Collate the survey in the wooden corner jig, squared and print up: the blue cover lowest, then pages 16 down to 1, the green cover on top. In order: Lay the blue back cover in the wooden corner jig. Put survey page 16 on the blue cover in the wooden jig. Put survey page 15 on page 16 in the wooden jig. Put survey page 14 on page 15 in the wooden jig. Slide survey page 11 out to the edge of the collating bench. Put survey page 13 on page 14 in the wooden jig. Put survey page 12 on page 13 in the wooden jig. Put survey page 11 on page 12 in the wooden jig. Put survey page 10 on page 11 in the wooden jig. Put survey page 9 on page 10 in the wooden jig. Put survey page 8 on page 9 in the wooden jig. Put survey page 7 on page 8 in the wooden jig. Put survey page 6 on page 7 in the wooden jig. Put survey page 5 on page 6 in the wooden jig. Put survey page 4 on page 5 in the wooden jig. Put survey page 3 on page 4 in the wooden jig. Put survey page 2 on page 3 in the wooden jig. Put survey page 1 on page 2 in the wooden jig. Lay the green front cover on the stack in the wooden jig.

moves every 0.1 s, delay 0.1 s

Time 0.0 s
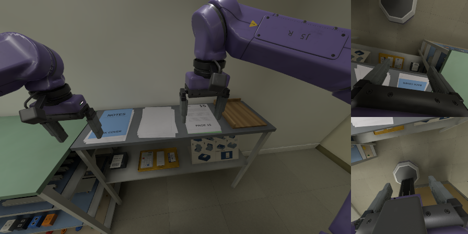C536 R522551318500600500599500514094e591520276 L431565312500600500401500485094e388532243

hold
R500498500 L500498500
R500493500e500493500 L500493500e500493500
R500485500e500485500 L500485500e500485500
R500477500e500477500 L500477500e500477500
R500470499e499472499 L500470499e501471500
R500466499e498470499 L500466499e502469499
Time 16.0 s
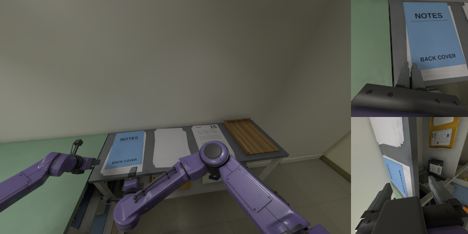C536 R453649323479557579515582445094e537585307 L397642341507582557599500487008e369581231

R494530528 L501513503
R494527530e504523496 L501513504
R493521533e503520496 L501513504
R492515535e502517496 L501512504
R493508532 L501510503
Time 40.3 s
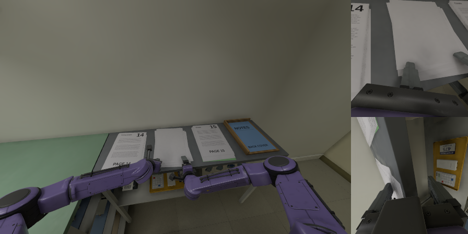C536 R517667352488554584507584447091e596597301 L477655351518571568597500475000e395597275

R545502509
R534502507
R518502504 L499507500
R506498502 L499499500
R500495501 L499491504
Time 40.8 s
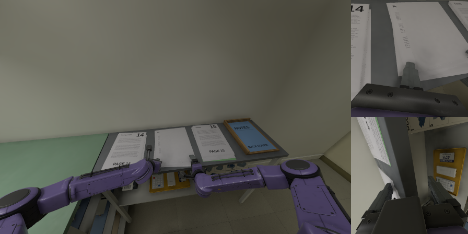C536 R529667354488554583507584447091e606594296 L477655351518571569597500475000e395597275

R488494501 L496488524
R474495500e481505512 L493487546
R463497499 L490492564
R458500499 L489497570
R457500499 L490500562
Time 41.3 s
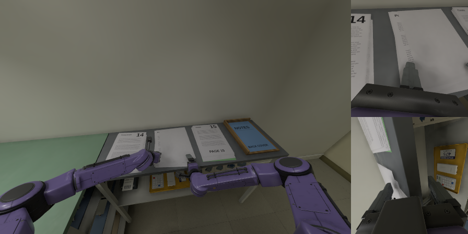C536 R522665354489554583507584446091e602594298 L475652364517572567597500475000e398595278

R457500498 L492501548
R457500497 L495503529
R459500497 L497504515
R469501498
R482503499 L500504502
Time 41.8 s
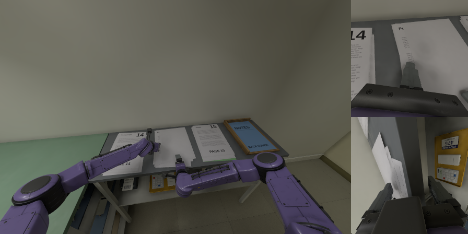C536 R506665353489554583507584446091e588597305 L473653379517572567597500475000e406595283

R493505499e494506500 L500508500
R498507499e498507498 L501512500
L500512499
R501503498
R505502491
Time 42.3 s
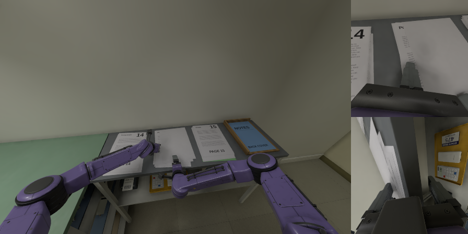C536 R502667353489554583507584447092e584599306 L473655380518571568597500475000e406596284

R511502481
R518503471
R522504463
R524505460
R524505460e519501492
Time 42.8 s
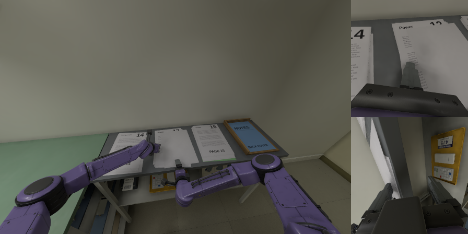C536 R507667344488554584507584447092e587599305 L473655380518571569597500475000e406597283

R520504467
R515504476
hold
R504502495500500500500 L500507500
R504496501505499501500 L500499500
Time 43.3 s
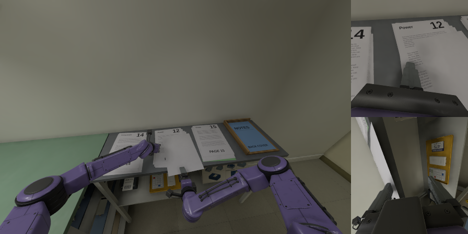C536 R513667334488554584507584447092e592599303 L473655380518571569597500475000e406597283

R506488506511497502500 L499490500e497495500
R508482508516496503500 L495485498e493494498
R509479508519495503479 L491480496
R509479507521495503500 L487481494
R509482507521496504460 L485482493
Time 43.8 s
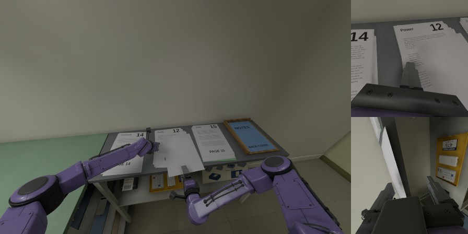C536 R516662335483539591507592462072e595598301 L471650378518572568597500475000e405595282

R509486507521495504470 L485484494
R508489507520495505500 L485485494
R506493505
R504496502509498502500 L494493497
hold
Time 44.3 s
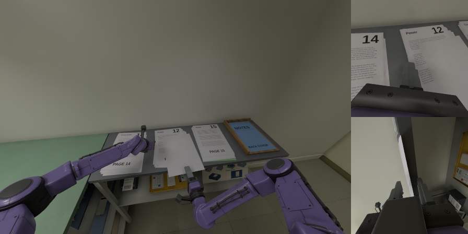C536 R519657338476515596503599486040e597599300 L466645376518572568597500475000e399591279

R501500500502500500460
hold
hold
hold
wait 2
R500478504
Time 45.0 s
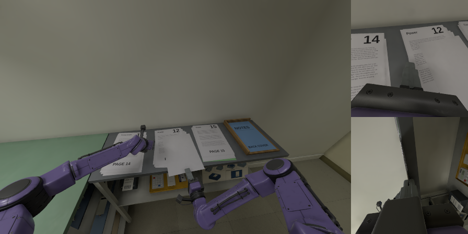C536 R519657338476512596503599489002e597599300 L466644376517572567597500475000e398591279

R500456508501500500500e517478497
R500437516e524467495 L500500500
R501432522501499501500
R501431528
R502432532
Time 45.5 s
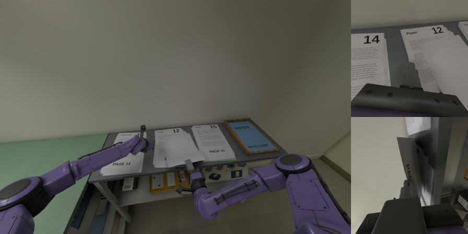C536 R520639343476512596503599489002e603591299 L466644376518572567597500475000e399591279

R502433533499498500500
R503434534498498499500
R504434534495497499500
R505435534493498498500e520468481
R507435533491498497500
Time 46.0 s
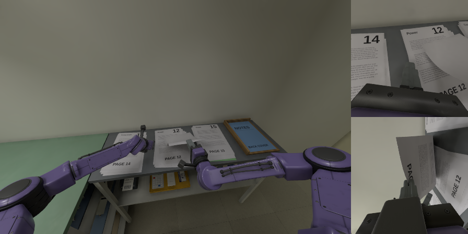C536 R521614356474514595504599486002e611576294 L466644376518572567597500475000e399591279

R509436532489500495500
R512435526488505491500
R515435519487511485500
R518441505487518478500
R521450493486523471500
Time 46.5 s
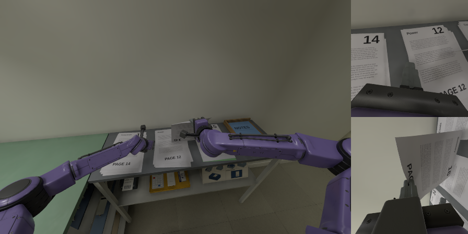C536 R525589367482530594514595472002e614562288 L465644376517572567597500475000e398591279

R521464485487521465500
R520475483488515460500
R517484485489507457500
R515490489488501456500e471463494
R513494491487496456500
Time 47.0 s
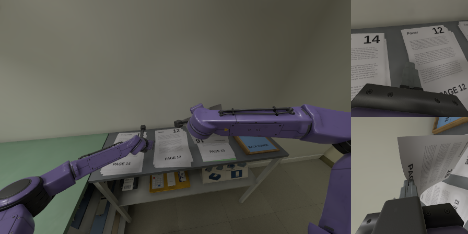C536 R532576363519543588548574453002e602540289 L466644376517572567597500475000e399591279

R512496493486493456500
R510497494486490457500
R509498494485489457500
R508498494484488458500
R508499495483488458500
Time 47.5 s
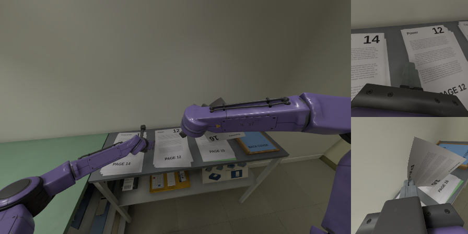C536 R536574360535543583584525452002e593529285 L466644376517572567597500475000e399591279

R507499496482487458500
R507500496482486458500
R506500496481486459500e483485490
R507501496481486459500
R508501497481486459500
